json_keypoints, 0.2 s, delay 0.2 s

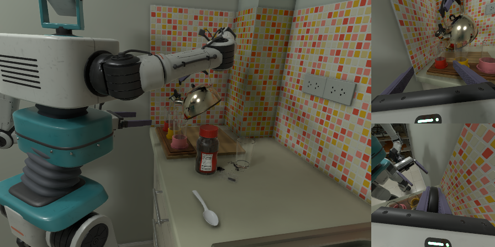R 567 -110 284, -17 68 -71, 97 24 0, 21. L 437 26 98, 92 -36 -13, -36 -93 -1, 128. Base. Camera -403 -654 437, 84 45 -32, 48 -87 5
{"right": {"points": [586.5, -191.9, 369.2, 546.6, -114.8, 283.8, 586.4, -105.2, 283.7]}, "left": {"points": [325.9, 69.5, 113.2, 409.7, -42.8, 97.6, 463.7, 95.0, 98.4]}, "base": [0.0, 0.0, 0.000]}

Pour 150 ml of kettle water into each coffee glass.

{"right": {"points": [585.1, -190.4, 374.5, 555.9, -112.8, 287.2, 575.4, -108.1, 287.1]}, "left": {"points": [325.1, 69.7, 113.8, 409.0, -42.6, 98.4, 463.0, 95.2, 99.2]}, "base": [-0.2, -0.1, 0.000]}
